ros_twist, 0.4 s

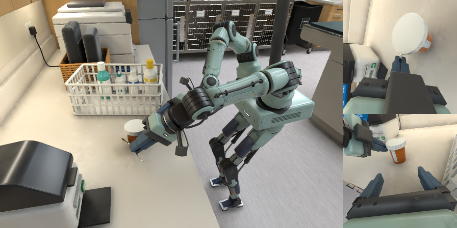R 493 323 36, 83 44 -35, 47 -88 0, 94. L 604 447 50, 74 -14 -65, -67 -19 -72, 5. Camera 602 943 489, -17 -82 -55, -98 20 1

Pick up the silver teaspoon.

right_twist: {linear: {x: 0.000, y: 0.000, z: 0.000}, angular: {x: 0.00, y: 0.00, z: 0.00}}
right_gripper: {position: 0.094}
left_twist: {linear: {x: -0.086, y: -0.042, z: -0.001}, angular: {x: -0.11, y: 0.34, z: -0.02}}
left_gripper: {position: 0.000}
